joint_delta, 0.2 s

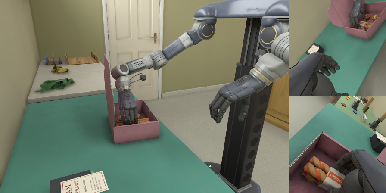R joints 17 59 -62 46 84 -71 -63, 578 -55 56, -9 1 -100, 18 98 -1, 40, tips 15 17 124, 21 72 126, 4 71 125, -12 70 122, -28 68 109. L joints 85 57 -66 106 80 -86 -20, 419 324 211, -4 -7 -100, -84 55 0, 57, tips 15 -11 125, 21 -83 126, 4 -83 126, -12 -82 121, -28 -84 110. Torso joints 593. Base. Camera 891 715 485, -41 -84 -35, -90 44 0

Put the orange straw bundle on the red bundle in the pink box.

R535525487563514478562506t500497500i500504500m500504500r500504500l500504500 L405524521450503522579492t500495500i500503500m500504500r500503500l500503500 B500500500
